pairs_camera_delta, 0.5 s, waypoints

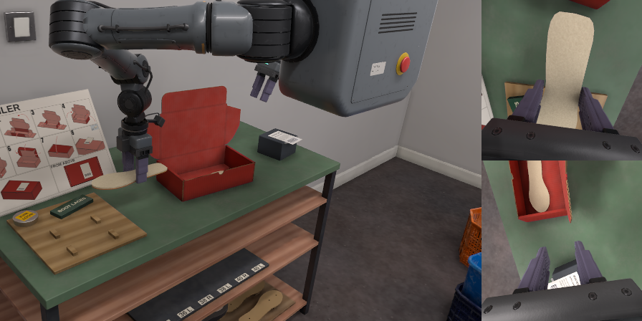R 64 -220 1585, -38 91 16, -63 -38 68, 40. L -288 35 1266, -10 90 42, 68 37 -64, 54. Base. Camera 707, 9 -90 -42

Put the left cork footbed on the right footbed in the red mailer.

R: position x=+0 y=+0 z=+0 | L: position x=+144 y=-46 z=+130 rotation rx=-0.1 ry=+4.4 rz=+1.8 grip=-3 | base forward=+0 left=+0 turn_left=+0.0
